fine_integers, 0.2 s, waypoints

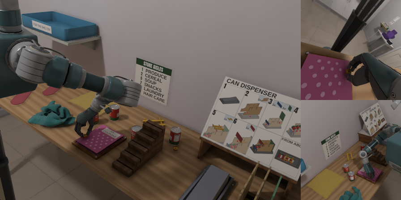R 328 0 50, 0 1 -100, -97 24 0, 13, tips 16 36 123, 23 65 124, 6 63 125, -10 40 64, -21 39 58. Base. Camera -227 -974 861, 63 62 -47, 73 -68 10
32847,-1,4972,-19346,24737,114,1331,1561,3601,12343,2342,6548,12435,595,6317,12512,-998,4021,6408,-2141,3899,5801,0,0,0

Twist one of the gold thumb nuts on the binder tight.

32791,-121,4806,-18047,25696,139,0,1811,5774,11436,2235,5615,12147,557,4912,11924,-998,4022,6115,-2032,3947,5585,-3,-3,1
